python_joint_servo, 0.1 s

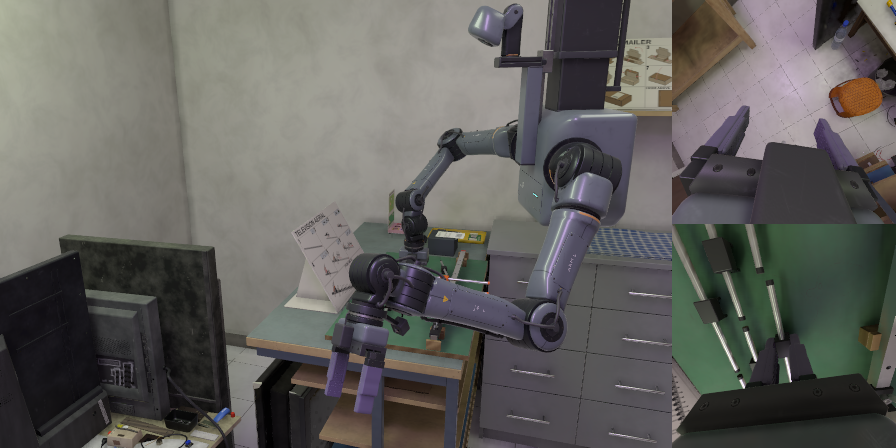R joints 79 63 -118 110 -56 -16 56, 357 -350 46, -1 0 -100, -97 23 1, 19. L joints 21 29 17 90 9 -98 -2, 524 622 243, 21 42 -88, 53 -81 -27, 94. Torso joints 538. Base. Camera 473 1399 769, 8 -96 -28, -100 -8 -2
right.servo_j([1.382, 1.100, -2.058, 1.912, -0.971, -0.283, 0.981])
right.gripper.move(0.019)
left.servo_j([0.368, 0.503, 0.292, 1.569, 0.156, -1.709, -0.041])
left.gripper.move(0.094)
torso.move(0.538)
base.move(0.000, 0.000, 0.000)

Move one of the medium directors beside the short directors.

right.servo_j([1.368, 1.094, -2.059, 1.901, -0.953, -0.290, 0.978])
right.gripper.move(0.000)
